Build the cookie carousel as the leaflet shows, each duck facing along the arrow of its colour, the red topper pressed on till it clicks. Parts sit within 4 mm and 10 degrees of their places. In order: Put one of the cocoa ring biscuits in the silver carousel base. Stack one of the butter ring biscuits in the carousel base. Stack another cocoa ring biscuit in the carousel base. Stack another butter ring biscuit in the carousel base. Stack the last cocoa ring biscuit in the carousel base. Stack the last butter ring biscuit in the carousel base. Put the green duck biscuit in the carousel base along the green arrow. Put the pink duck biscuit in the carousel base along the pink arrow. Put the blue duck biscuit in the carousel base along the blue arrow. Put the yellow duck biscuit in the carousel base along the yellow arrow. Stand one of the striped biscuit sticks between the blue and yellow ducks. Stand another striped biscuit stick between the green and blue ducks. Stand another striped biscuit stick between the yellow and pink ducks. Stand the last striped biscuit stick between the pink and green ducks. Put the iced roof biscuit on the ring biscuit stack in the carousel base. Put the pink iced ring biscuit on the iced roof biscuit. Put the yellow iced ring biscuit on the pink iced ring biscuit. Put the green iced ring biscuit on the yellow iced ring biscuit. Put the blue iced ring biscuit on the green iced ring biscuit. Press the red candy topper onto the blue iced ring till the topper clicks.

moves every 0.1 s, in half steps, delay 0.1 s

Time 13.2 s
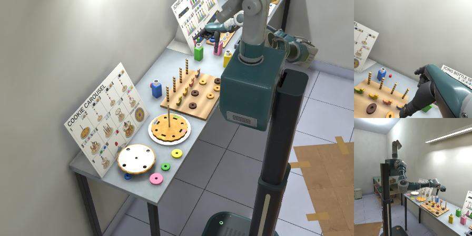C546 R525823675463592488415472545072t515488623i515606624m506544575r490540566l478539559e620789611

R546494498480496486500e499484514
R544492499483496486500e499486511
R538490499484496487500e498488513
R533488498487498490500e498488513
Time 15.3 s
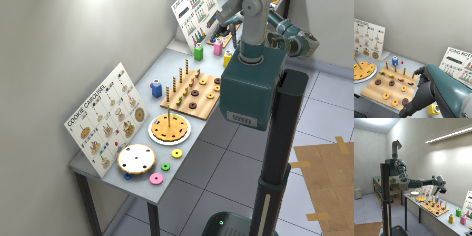C546 R544819674482591462410500544072t515488623i515606624m506544575r490540566l478539559e620783616

R500532497t500511502i500489502
R499558498t500511501i500488501
R499580498t500512500i500487500e482528494
R500594497t500510500i500489500
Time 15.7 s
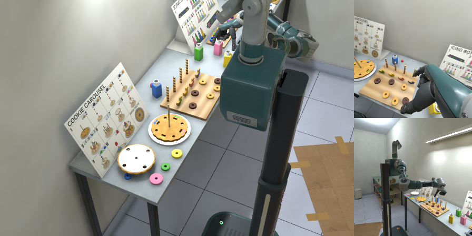C546 R544826674482591462410500544057t515497625i515595626m506544575r490540566l478539559e620785615

R499600496t500511500i500490500
R499600496t500505500i500495500
R499598498t500503500i500497500
R499594498t500503500
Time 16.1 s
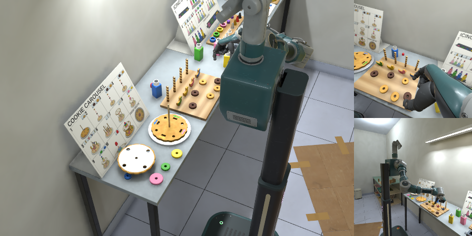C546 R544848674482591462410500544038t515510625i515582625m506544575r490540566l478539559e615792613

R500584497i500496500m500500499r500500499
R499562496t500512499i500486499m500500497r500500498l501500498e462536496
R499540496t500499500i500499500m500499500r500501500l501500500e466530495
R500520497t500498500i500505500m500500501r500500501e480516498
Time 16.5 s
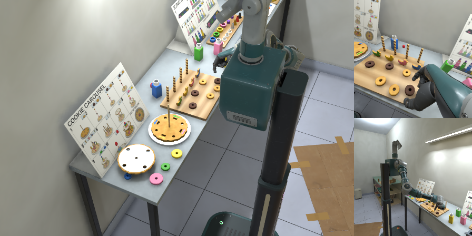C546 R544866675482591462410500544031t515514625i515576625m506544573r490540565l478539559e607800613

Rt500496500
R502500499500500500500
hold
hold
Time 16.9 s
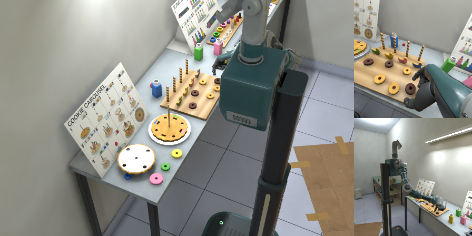C546 R544869675481591462410500544034t515513624i515581625m506544574r490540566l479539559e605802612

hold
R494508500
R487518503e469516503
R483528504e454524502
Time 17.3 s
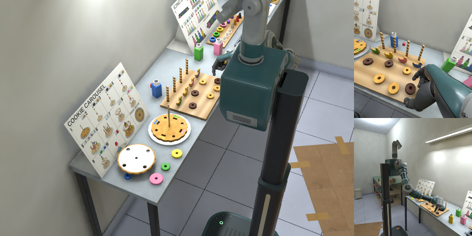C546 R544870675482591462410500544034t515513624i515581625m506544574r490540566l479539559e604802612

R484532503e451522505
R490528501e461514507
R496522498e475508505
R500512497
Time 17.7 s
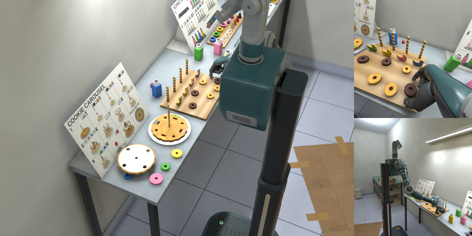C546 R541877676481590462410500544034t515513624i515581625m506544574r490540566l479539559e596807612

hold
hold
Rt499503500i499497500
Rt499509500i499492500
Rt500512500i500488500
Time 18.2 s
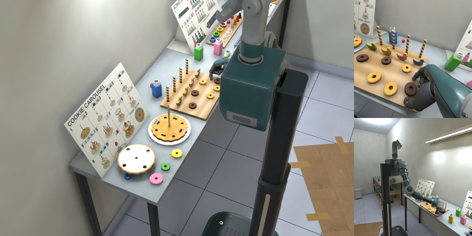C546 R541878676481591462410500544033t515514624i515580625m506544574r490540566l479539559e595807613

Rt499511500i500488500
Rt500505499i501494499m500500499r500500499
Rt500510497i501489497m500500497r500500497l500500498
R500496497t501516496i502484496
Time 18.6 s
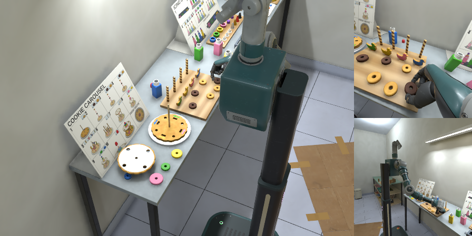C546 R541878676481591462410500544020t516523624i515571625m506544574r490540566l479539559e595807613

R500480497t500511498i501491498m500500497r500500497l501500497
R499460498t500505499i500495499m500500497r500500497
R500436497m500500497r500500497l501501498
R500416497t501505499m500500497r500500497l500500498
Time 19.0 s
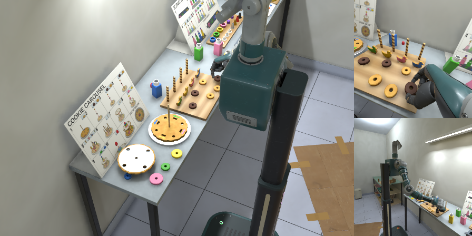C546 R541872676482591462410500544019t515523624i515571625m506544570r491540562l480539556e597806612

R498406494t501506499i501494499m500500497r500500497l500500498
R494402490t501508499i501492499m500500497l500500498e548460509
R486404480t501510498i502491498m500500497r499501498l500501498e550456510
R481406472t501512498i502489498m500500497e538466504
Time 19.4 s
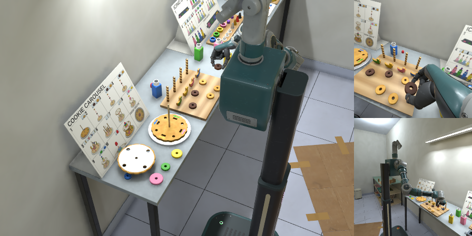C546 R540852675482591462410500544019t515523624i515570625m506544566r491540559l479540553e607800612

R476410465t501513497i502487497m500501498r500501498l500501499e526478499
R470414462t501515496i501486496m500501498l500501499e520480499
R470420462r500501499l500501499e515482503
R473426462t502516496i502484496r499501499l500501499e511486504
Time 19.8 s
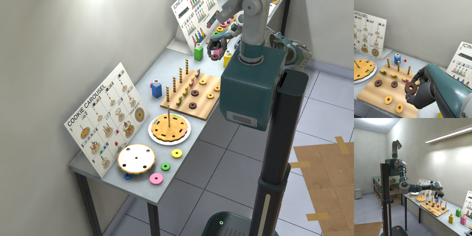C546 R534832667482591462410500544018t515524624i515570625m506545563r490541557l478541552e615794612

R480444470r499501499
R486462480
R492482491t501513497i501486497r500502499
R497494497t501508499i501492499
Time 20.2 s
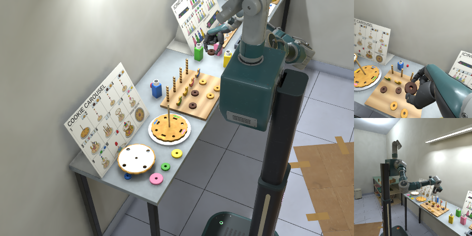C546 R530822662482591462410500544018t516524624i516570625m506545562r490542556l478542551e617792612

Rt501506499i501493499r500501500
Ri501493499m500500501
hold
R502498499
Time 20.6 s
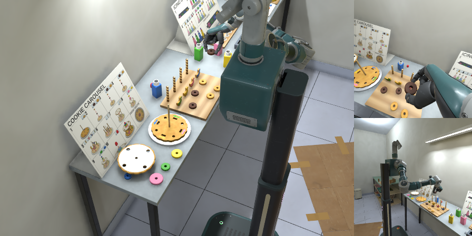C546 R530821662482590462410500544019t516524624i515571625m506545563r490543556l478542551e617791612

R506496500500502500500
R512494505500504500500
R518492511500506500500
R523488515500508500500e514484501
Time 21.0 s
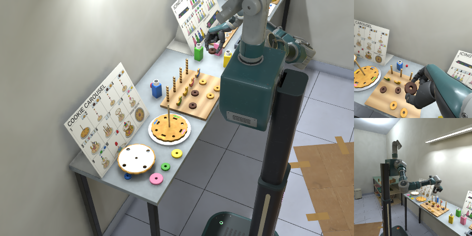C546 R532821663481590462411500545019t516524624i515571625m506545563r490543556l478542551e617791612

R527482519500508500500e518474503
R531478524502510499500e518472503
R532474525502510499500e520470504
R529470525500510500500e521464509
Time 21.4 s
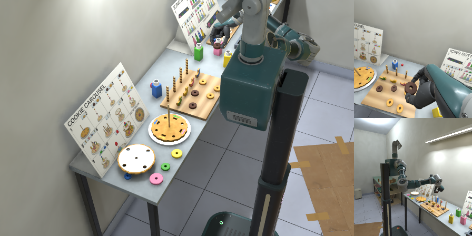C546 R538817669478591464414500552019t516524624i515571625m506545563r490543556l478542551e621787612

R525464526500510500500e519456513
R519462526500510500500e517452514
R514460525500508500500e514448517
R505458522500508500500e510444521
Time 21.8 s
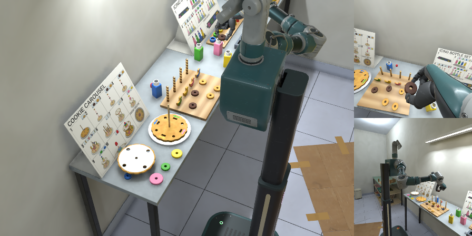C546 R543809675475591465418500558019t516524624i515571625m506545563r490543556l478542551e626777614

R496458520e505440525
R486460515502504499500e502440524
R478462511e498438525
R471466506e491438529
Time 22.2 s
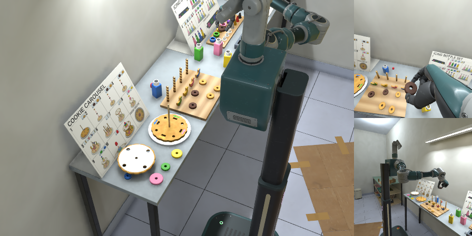C546 R542800679474591467421500561019t516524624i515571625m506545563r490543556l478542551e628765618

R462470501e487444527
R454474495500498500500e481446530
R447480490501496502500e475446532
R439488484501494502500e472452532
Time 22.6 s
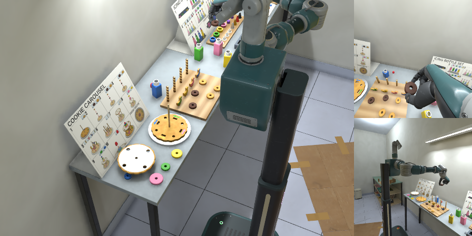C546 R533794680475591466420500560019t516524624i515571625m506545563r490543556l478542551e625751624

R434494475500492500500e468460533
R431500469500492500500
R431506462500490500500
R433514455500490500500
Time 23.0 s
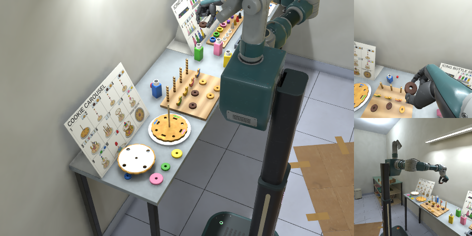C546 R519794674477591465417500555019t516524624i515571625m506545563r490543556l478542551e619743630

R437520451500490500500
R439522447501490502500
R443524443501490502500
R449526441500492500500
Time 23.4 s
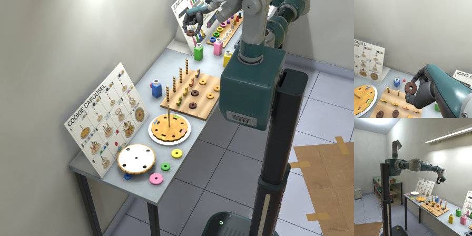C546 R505798664479591463412500548019t516524624i515571625m506545563r490543556l478542551e611743636

R455528441500492500500
R459528440501492502500
R462528440501494502500
R465528438500494500500
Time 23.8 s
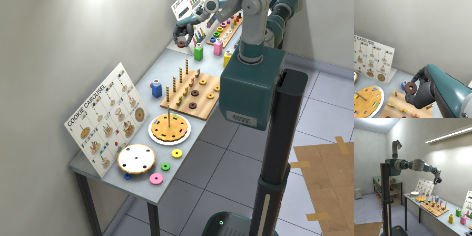C546 R495805652482591462410500543019t516524624i515571625m506545563r490543556l478542551e605743640

R470528434500494500500
R471530430500494500500
R474530430e474506512
R480526433500498500500e474508509
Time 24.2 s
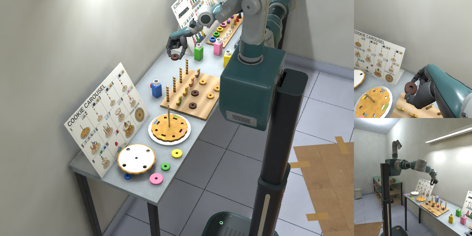C546 R488812638484591461408500539019t516524624i515571625m506545563r490543556l478542551e598744643

R484522438e478510508
R487520442e480510507
R492518444e481510506
R493516446e483510504
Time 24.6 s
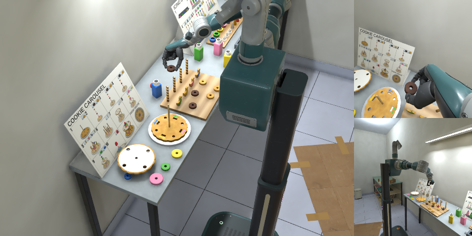C546 R484817625484591461408500538019t516524624i515571625m506545563r490543556l478542551e593746645

R494516447
R495514451500502500500
R498512454500504500500
R500510457
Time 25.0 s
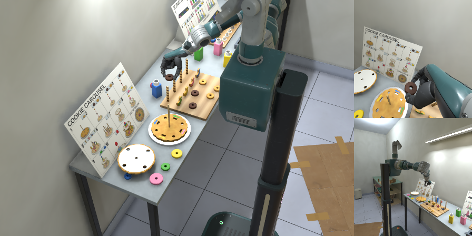C546 R483820614484591461408500539019t516524624i515571625m506545563r490543556l478542551e589748646

R502508462501504502500
R501506465500504500500
R502506472500504500500e497518497
R502504477e508530493
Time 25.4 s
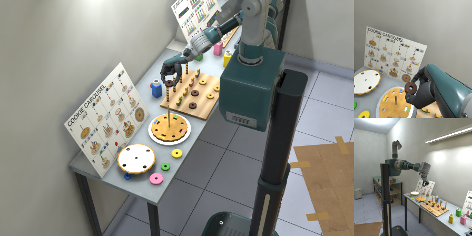C546 R483822607482590461409500542019t516524624i515571625m506545563r490543556l478542551e585750647

R506504482500502500500e548622461
R504502486500502500500e549624458
hold
hold
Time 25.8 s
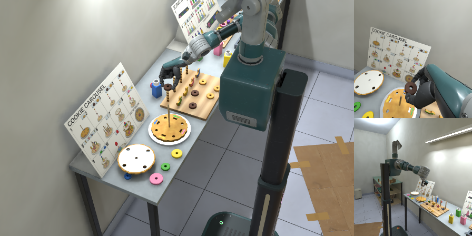C546 R481823602483590461408500540019t516524624i515571625m506545563r490543556l478542551e586759645

R517502514502508499500
hold
Rt500507499
R496506498
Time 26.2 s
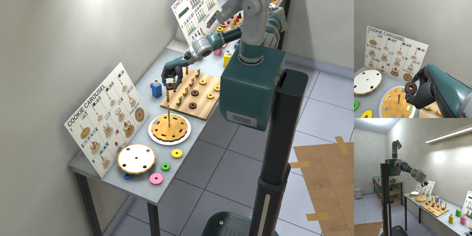C546 R484823604482591462410500544019t516524624i515571625m506545563r490543556l478542551e592769641

R499518498
R503534500
R504554502
R503560500
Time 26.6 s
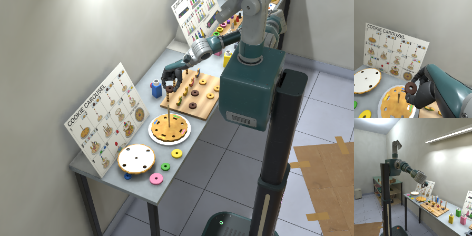C546 R483829605482591462410500543019t516524624i515571625m506545563r490543556l478542551e592772640

R500546494t500508499i501491498
R499526493t500507499i501492498
R499512496501502502500
R499504496
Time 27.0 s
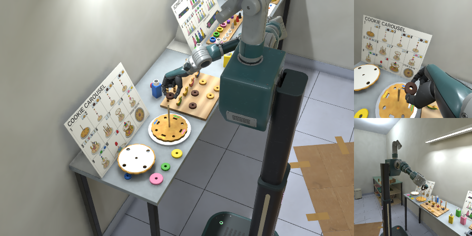C546 R483838605482591462410500544019t515523624i515570625m506545563r490543556l478542551e592778637

hold
hold
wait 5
R503498497
hold
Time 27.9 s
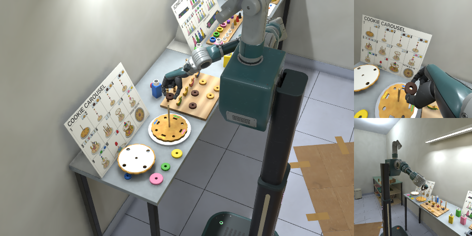C546 R483838605481591462410499544019t515523624i515570625m506545563r490543556l478542551e592779637

R502500496
R502500496
hold
hold
R499498493t502508499i501493499l500500501
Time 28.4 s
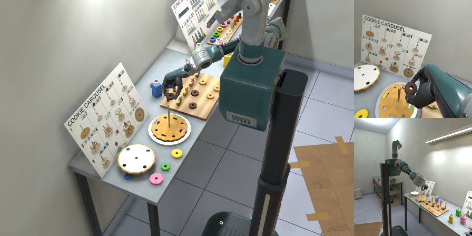C546 R483838604481591462410500544019t515523624i515570625m506545563r490543556l478542551e592779637

R498500489
R498500486
R500500487
R500500487
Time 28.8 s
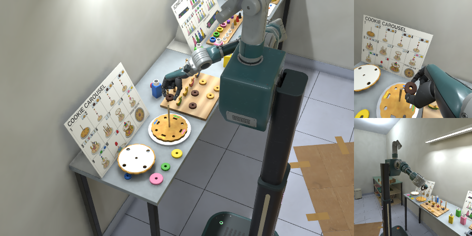C546 R483838603481591462410499544019t516524625i515571625m506545563r490543556l478542552e592780636

R498500489
R497500487
R498500486
R500500487
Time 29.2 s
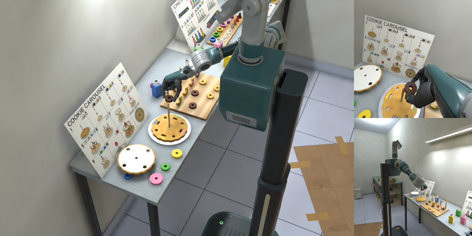C546 R482838601481591462410499544019t516524625i515571625m506545563r490543556l478542552e591783635

R500500487
R498500486
R497500487
R498500489
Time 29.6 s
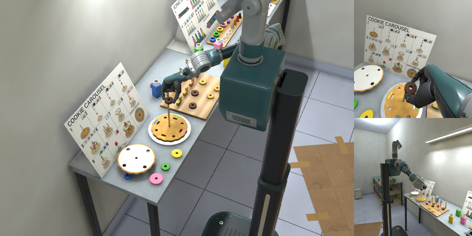C546 R482838599481591462410500544019t516524625i515571625m506545563r490543556l478542552e591785634

R500500487
R500502487
R499504490
R500506494t500507498
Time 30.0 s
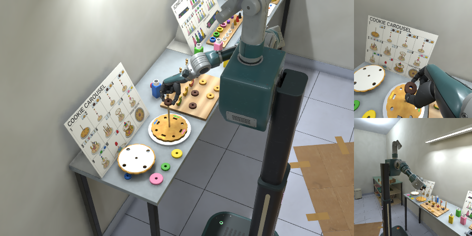C546 R481839596481591462410499544019t516524625i515571625m506545563r490543556l478542552e590787633

R500510497
R500510497
R500510497
hold
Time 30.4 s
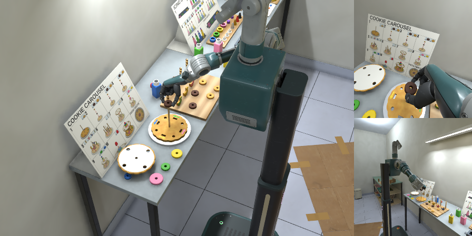C546 R481841596481591462410500544019t516524624i515571625m506545563r490543556l478542552e590788632

hold
hold
R502518496
R502540496
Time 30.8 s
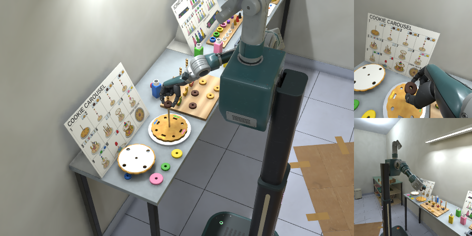C546 R481842596481591462410499544019t516524624i515571625m506545563r490543556l478542552e590789632

R502562496
R502578499
R500584497
R500584497t501509498i501491498l501500500
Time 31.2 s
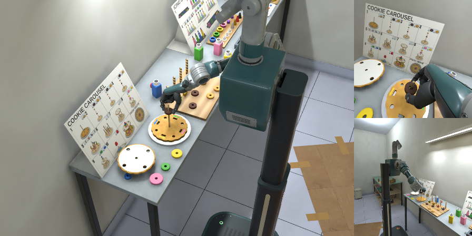C546 R481855596481591462410500544019t516524624i515570625m506545563r490543556l478542552e590795628

R502578499t501510498i501489498
R503568497t501512498i501487497l500500499
R502548499t501514497i501486496
R502530499t501512497i501488497m500500499
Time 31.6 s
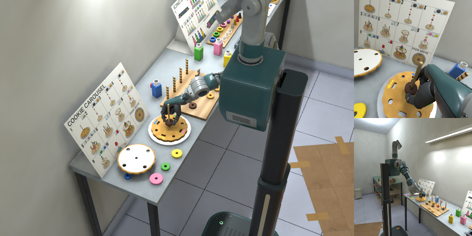C546 R481872596481590462410500544019t516524624i515570625m506545563r490543556l478542551e589802622

R500512497t501507499i501494499
Rl501500500
Rm500500501
Rt500507499
